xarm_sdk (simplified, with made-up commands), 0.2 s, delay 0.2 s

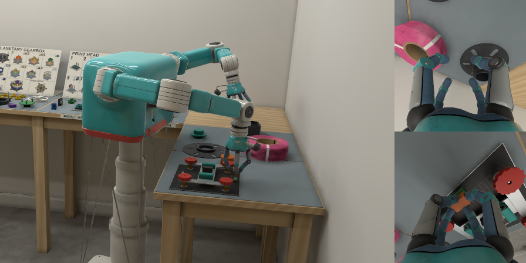R 490 -176 913, 1 1 -100, -98 -20 -1, 14, tips 0 -13 122, 21 0 122, 0 15 122, -23 0 122. L 390 298 1013, 30 2 -95, -95 10 -30, 55, tips 0 34 123, 35 0 124, 0 -35 123, -35 0 123. Base. Camera 772 -1641 1471, -27 92 -28, 95 30 6
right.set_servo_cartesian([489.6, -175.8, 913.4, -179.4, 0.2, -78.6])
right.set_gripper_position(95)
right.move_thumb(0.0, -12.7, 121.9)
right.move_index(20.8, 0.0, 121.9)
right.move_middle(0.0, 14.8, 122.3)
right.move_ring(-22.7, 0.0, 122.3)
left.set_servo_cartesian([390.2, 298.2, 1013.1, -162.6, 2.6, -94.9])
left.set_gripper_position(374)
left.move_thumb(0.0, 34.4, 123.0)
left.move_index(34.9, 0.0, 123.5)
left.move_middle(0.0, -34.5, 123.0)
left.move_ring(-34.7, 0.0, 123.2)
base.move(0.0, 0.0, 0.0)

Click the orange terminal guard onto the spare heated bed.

right.set_servo_cartesian([491.0, -175.8, 903.9, -179.3, 0.2, -78.7])
right.set_gripper_position(0)
right.move_thumb(0.0, 11.7, 104.2)
right.move_index(-13.6, 0.0, 97.7)
right.move_middle(0.0, -20.0, 94.3)
right.move_ring(12.3, 0.0, 99.2)
left.set_servo_cartesian([390.1, 298.1, 1013.0, -162.6, 2.6, -94.9])
left.set_gripper_position(372)
left.move_index(34.8, 0.0, 123.6)
left.move_middle(0.0, -34.6, 123.0)
left.move_ring(-34.0, 0.0, 123.4)
